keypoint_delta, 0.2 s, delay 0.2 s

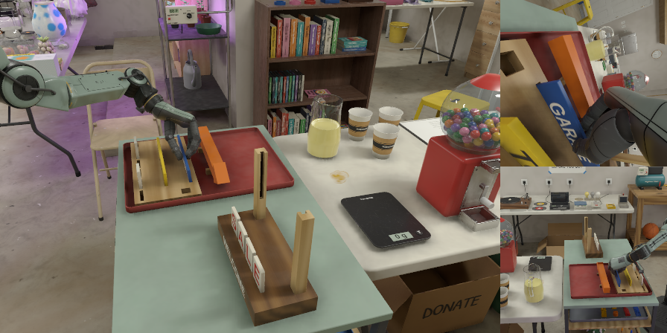R -195 593 1044, 17 80 -57, 96 0 28, 5, tips 20 40 149, 27 64 151, 5 64 150, -16 63 146. Base. Camera 650, 0 52 85, 100 -1 0

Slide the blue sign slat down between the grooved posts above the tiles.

R500500500505501501495501498t502520493i499489495m501495497r500497500
